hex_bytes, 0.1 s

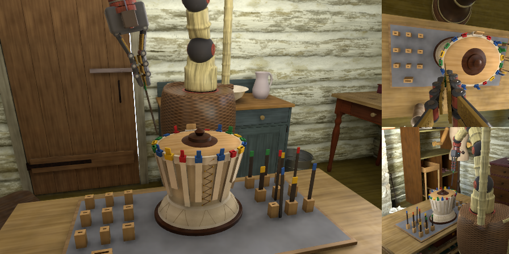R -126 96 691, 19 98 7, 92 -20 34, 2. Base. Camera 551, 0 32 95, 100 0 0

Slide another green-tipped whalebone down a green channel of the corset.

7FD7FF82E800800800FFF800800800
